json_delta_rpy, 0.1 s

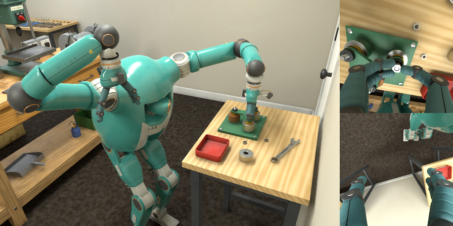R 280 -299 1161, 0 0 -100, 0 100 0, 126, tips 0 -75 146, 12 74 147, -12 74 147. L 471 258 935, -2 1 -100, 40 -92 -2, 10, tips 0 17 129, 12 -10 131, -12 -10 132. Base. Camera 957 -749 1591, -61 62 -50, 73 68 -5

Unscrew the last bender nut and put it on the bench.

{"left": {"rotation": {"roll": 0.2, "pitch": -0.1, "yaw": 12.6}, "grip": 0.00}}
